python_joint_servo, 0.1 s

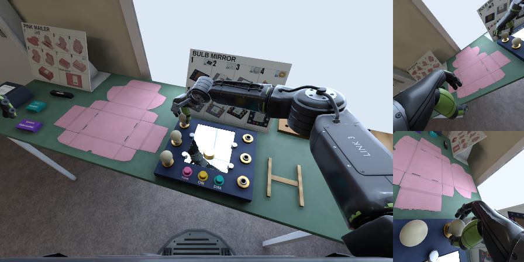R joints 81 10 -100 67 72 -42 24, 584 61 89, -1 0 -100, 74 67 -1, 46, tips 15 16 124, 24 77 125, 6 77 125, -10 40 66, -22 39 59. L joints 86 105 -68 110 100 -69 -4, 361 484 310, 1 -1 -100, -98 19 -1, 45, tips 15 -16 125, 24 -77 125, 6 -77 125, -10 -40 66, -22 -39 59. Torso joints 429. Base. Head 0 52. Camera 98 3 612, 62 0 -79, 0 -100 0
right.servo_j([1.416, 0.174, -1.738, 1.175, 1.253, -0.728, 0.424])
right.gripper.move(0.046)
right.move_thumb(0.015, 0.016, 0.124)
right.move_index(0.024, 0.077, 0.125)
right.move_middle(0.006, 0.077, 0.125)
right.move_ring(-0.010, 0.040, 0.066)
right.move_little(-0.022, 0.039, 0.059)
left.servo_j([1.500, 1.831, -1.187, 1.927, 1.751, -1.205, -0.072])
left.gripper.move(0.045)
left.move_thumb(0.015, -0.016, 0.125)
left.move_index(0.024, -0.077, 0.125)
left.move_middle(0.006, -0.077, 0.125)
left.move_ring(-0.010, -0.040, 0.066)
left.move_little(-0.022, -0.039, 0.059)
torso.move(0.429)
base.move(0.000, 0.000, 0.000)
head.move(0.000, 0.902)

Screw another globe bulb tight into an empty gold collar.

right.servo_j([1.408, 0.115, -1.729, 1.117, 1.253, -0.736, 0.422])
right.gripper.move(0.045)
right.move_middle(0.006, 0.076, 0.125)
right.move_little(-0.021, 0.039, 0.059)
left.servo_j([1.500, 1.831, -1.188, 1.925, 1.752, -1.204, -0.075])
left.move_thumb(0.015, -0.017, 0.124)
left.move_middle(0.006, -0.076, 0.125)
left.move_ring(-0.010, -0.041, 0.065)
left.move_little(-0.021, -0.039, 0.059)
